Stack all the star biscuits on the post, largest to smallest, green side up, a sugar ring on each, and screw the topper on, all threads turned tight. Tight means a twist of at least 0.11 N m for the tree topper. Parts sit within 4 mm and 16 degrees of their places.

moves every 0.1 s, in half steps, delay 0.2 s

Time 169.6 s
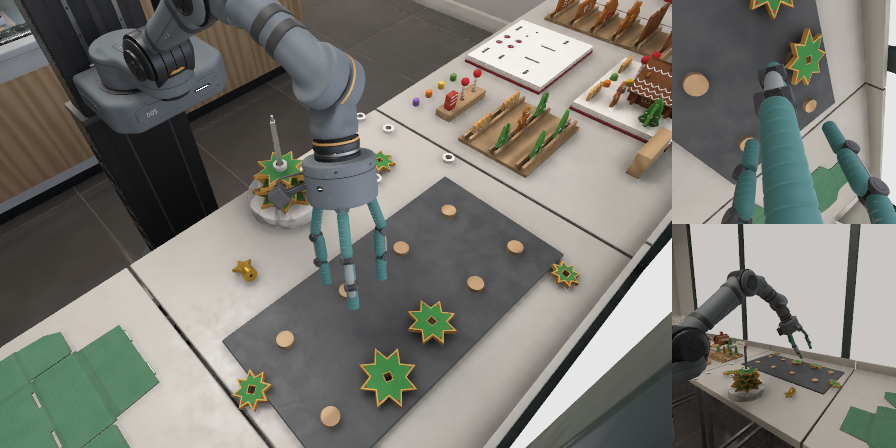C550 R504647342510588453586469461084e454567414

R529540437486466503500
R522530453489474503500
R514520470493484502500
R509508487
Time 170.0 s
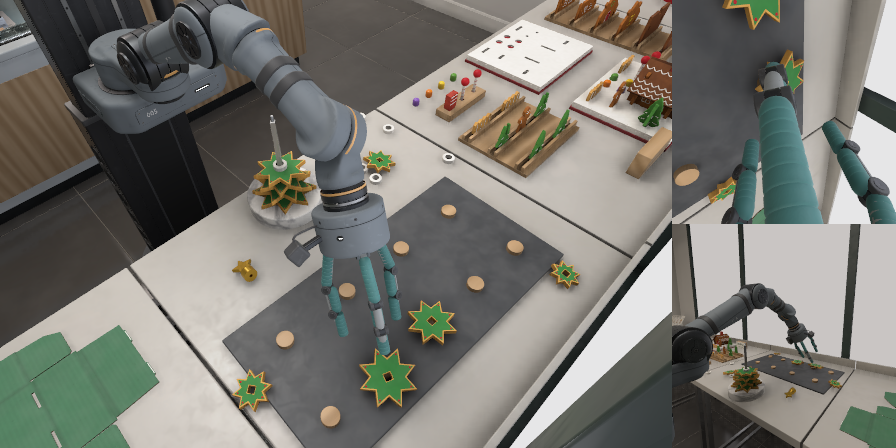C550 R511656328520583448595470488084e456578405

R503502497499498499500
hold
R499500499
R501504496
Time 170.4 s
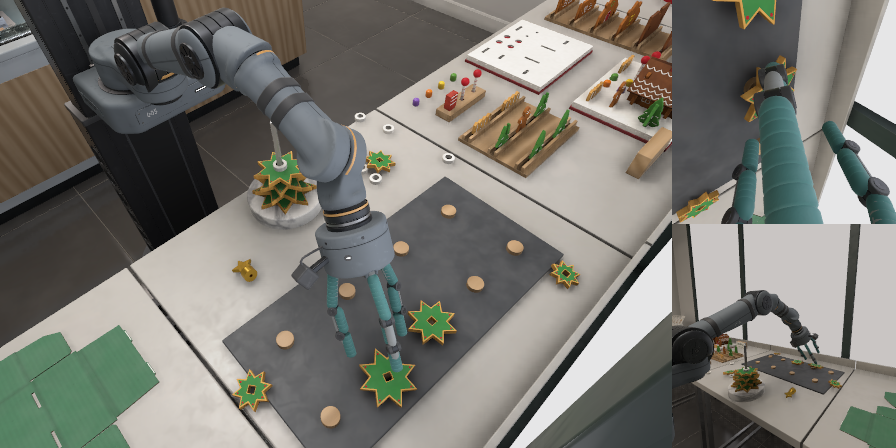C550 R513658324523582447595470496084e456582403

R505520486
R509534476
R510538474
R509530478
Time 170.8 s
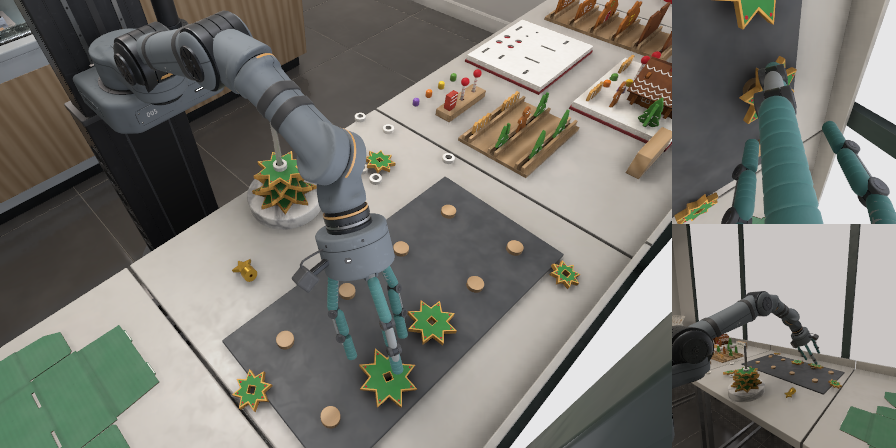C550 R514661322523582447595470496084e457588400

R507518487
R504510493
R503506497
hold
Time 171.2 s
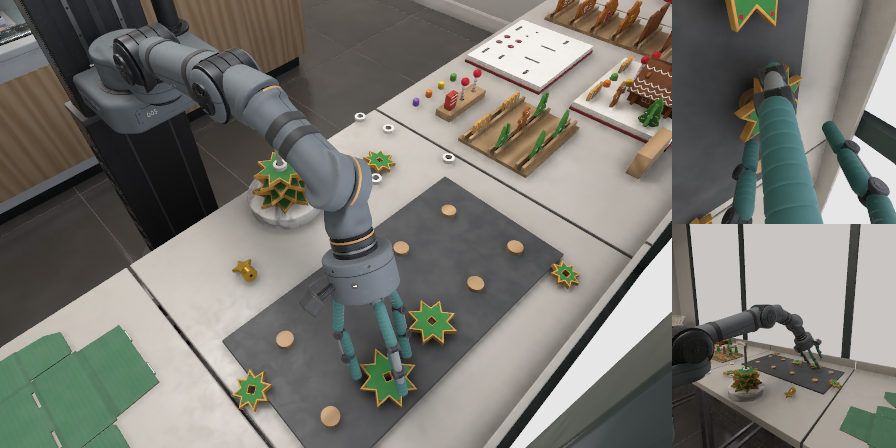C550 R516667318523582447595470496084e458596398

hold
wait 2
R500502500500500500483
hold
R500500500
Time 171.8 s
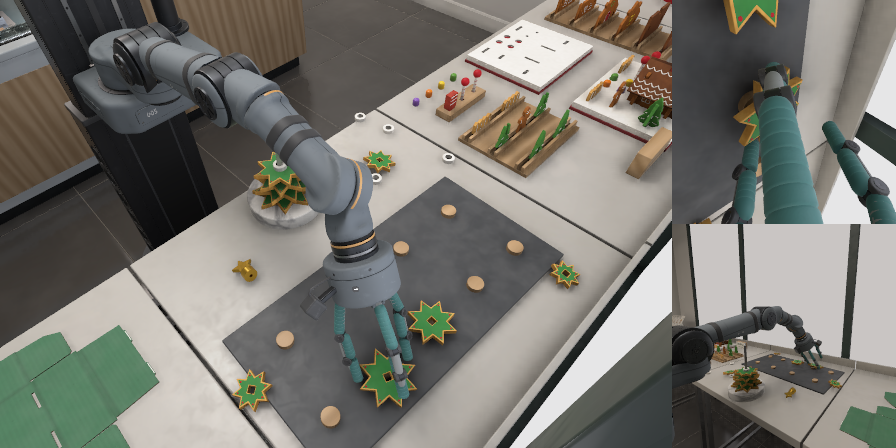C550 R516667318523582447595470496084e458597398

hold
hold
R500500500500500500495
R497494503
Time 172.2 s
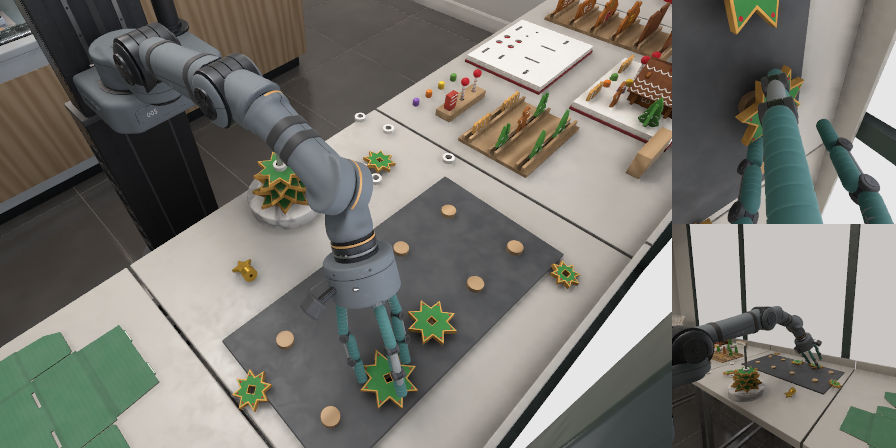C550 R516667318523582447595470496070e458597398

R493482507
R484478518500504500500
R467482532500508500500
R455490545501508501500
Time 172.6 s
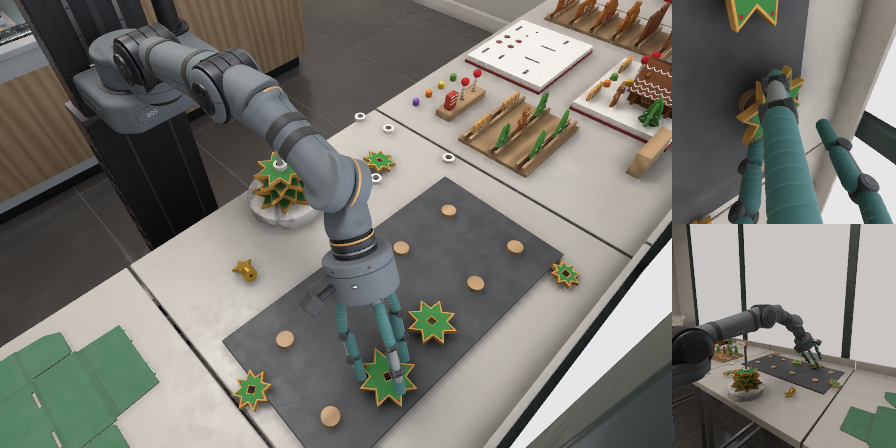C550 R515666318523581447595470496069e457594399

R448498556501510501500
R443504559501512501500
R444506560501512501500e496448548
R449506551503510503500
